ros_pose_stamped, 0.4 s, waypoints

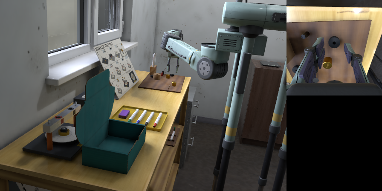R 491 -616 59, 0 0 -100, -100 -1 0, 45. Base. Camera 233 1385 521, 21 -92 -32, -97 -25 7
pose: {position: {x: 0.4913, y: -0.6164, z: 0.0587}, orientation: {x: 0.710, y: -0.704, z: 0.001, w: 0.002}}
gripper: {position: 0.0449}
base: {forward: 0.0000, left: 0.0000, turn_left: 0.000}

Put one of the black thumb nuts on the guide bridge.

pose: {position: {x: 0.4913, y: -0.6171, z: 0.0305}, orientation: {x: 0.710, y: -0.704, z: 0.000, w: 0.002}}
base: {forward: 0.0000, left: 0.0001, turn_left: 0.000}
